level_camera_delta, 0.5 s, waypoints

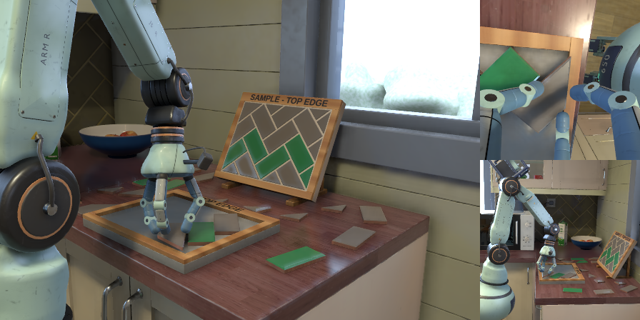R -125 301 777, 3 96 -27, -92 -8 -39, 38, tips 0 -30 146, 19 11 144, -23 18 146. Base. Camera 359, 0 22 98, 100 -1 0

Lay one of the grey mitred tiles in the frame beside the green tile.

R502508496500500500486t500507498i500500500m507492497 B499500500
